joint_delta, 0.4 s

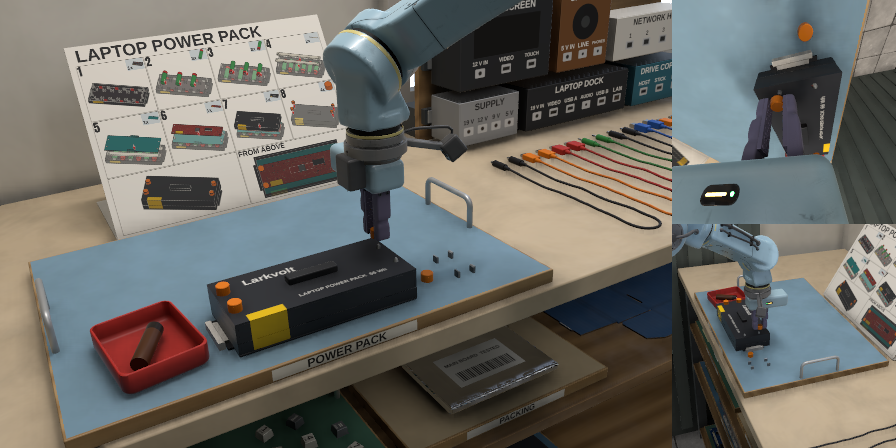R joints -12 20 17 103 -25 68 -76, 480 197 86, -1 0 -100, -100 2 1, 14. Torso joints 399. Base. Camera -128 553 416, 82 -40 -42, -47 -88 -6

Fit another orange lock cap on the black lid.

R500504499516505475511486 B500500500
